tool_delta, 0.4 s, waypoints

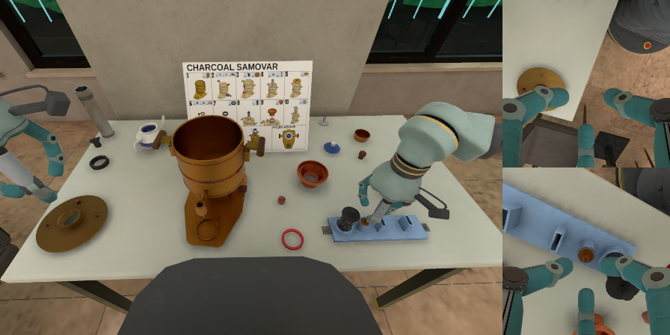R 295 468 289, 0 100 0, -100 0 4, 33, tips 0 -24 147, 21 12 146, -21 12 147. L -314 262 206, 0 100 0, 78 0 -63, 42, tips 0 29 146, 25 -14 146, -25 -15 146. Base. Camera 570, 0 74 67, 100 0 0

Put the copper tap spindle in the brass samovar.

R500500552500500500501t500500500i500500500m500500500 L500500500500500500499t500500500i500500500m500500500 B500500500
